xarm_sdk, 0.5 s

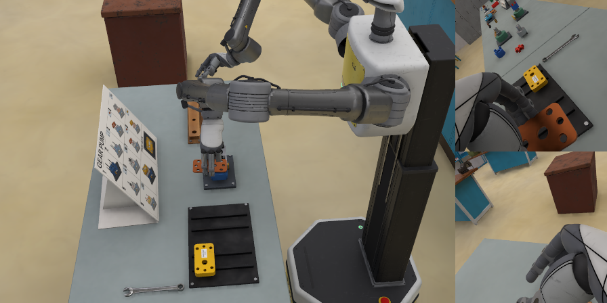R 599 -378 157, 76 28 -59, 20 -96 -21, 11, tips 15 31 134, 17 71 135, 7 47 80, -11 44 71. L 579 125 158, 1 0 -100, -4 -100 0, 53, tips 13 -16 134, 26 -86 136, 7 -86 135, -11 -46 60. Base. Camera 555 1336 1279, -2 -75 -66, -100 6 -3
right.set_servo_cartesian([599.2, -377.7, 157.4, -160.6, -51.2, -3.6])
right.set_gripper_position(91)
right.move_thumb(15.4, 31.4, 134.4)
right.move_index(16.5, 70.7, 135.2)
right.move_middle(6.8, 46.6, 80.3)
right.move_ring(-10.6, 43.5, 71.1)
left.set_servo_cartesian([578.8, 125.2, 158.4, 179.8, -0.5, -2.2])
left.set_gripper_position(437)
left.move_thumb(13.0, -16.3, 134.0)
left.move_index(25.7, -85.7, 135.6)
left.move_middle(6.8, -85.8, 135.5)
left.move_ring(-10.8, -46.3, 59.8)
base.move(0.0, 0.0, 0.0)

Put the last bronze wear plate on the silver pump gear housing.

right.set_servo_cartesian([599.5, -377.7, 157.3, -160.7, -51.2, -3.6])
right.move_thumb(15.1, 31.1, 134.3)
right.move_index(16.4, 70.4, 135.1)
right.move_middle(6.7, 46.5, 79.7)
left.set_servo_cartesian([559.3, 47.7, 157.9, 179.4, -0.6, 57.3])
left.set_gripper_position(315)
left.move_thumb(13.7, -30.8, 131.9)
left.move_index(25.0, -78.6, 135.0)
left.move_middle(6.5, -78.1, 133.1)
left.move_ring(-10.8, -46.3, 59.7)
